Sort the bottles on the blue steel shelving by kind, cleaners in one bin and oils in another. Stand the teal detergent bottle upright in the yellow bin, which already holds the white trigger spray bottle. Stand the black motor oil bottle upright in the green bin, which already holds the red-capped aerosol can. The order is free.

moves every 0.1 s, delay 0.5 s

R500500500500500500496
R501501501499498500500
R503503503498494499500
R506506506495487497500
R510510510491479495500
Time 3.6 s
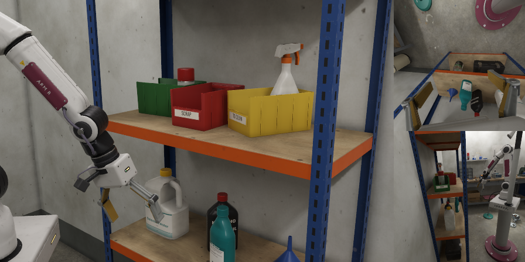C514 R465617481533594510417524550144

R515514515487470493500
R520519520484461491500
R521520522483458490500
R521520523483460489500
R519519522484463489500
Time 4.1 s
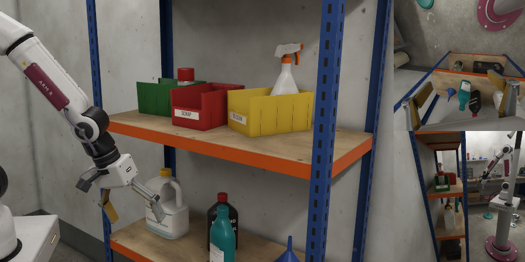C514 R465618482534594510414526544140

R521520525483461488500
R523522528481458487500
R526525532480455485500
R527527534480455483500
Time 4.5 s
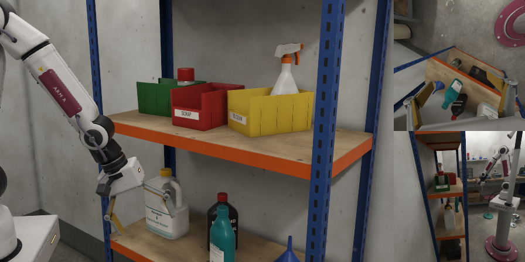C514 R471623487539592509408539501140

R528528536480455482500
R528529539480455480500
R529530541481456477500
R530531544482457475500
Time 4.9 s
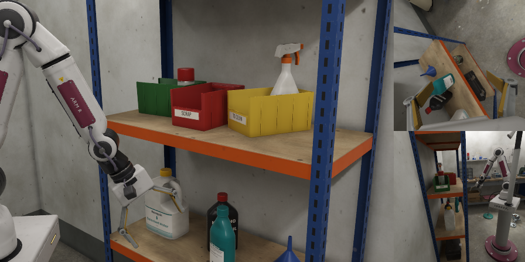C514 R478630495547588510425546452140

R532532546484459472500
R532533549486461470500
R530531547489466470500
R526528543493472471500
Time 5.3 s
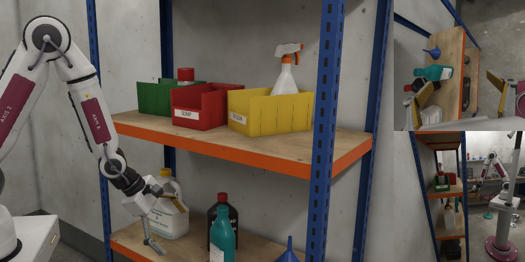C514 R488640507557580518471540413140

R520521533496480476500
R513515523499487483500
R507508513500493490500
hold
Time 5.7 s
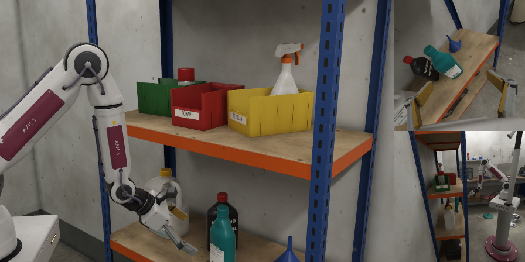C514 R499651523567566534527521406140

hold
hold
R504501502
R509504506
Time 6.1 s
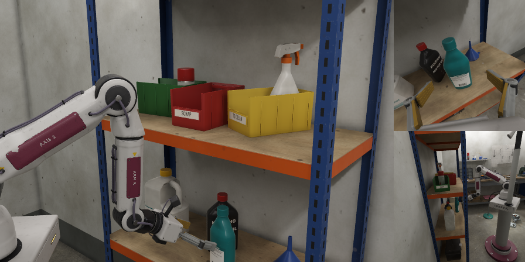C514 R506659535573548549555502416140

R518508512
R525511517
R529512520
R529513520
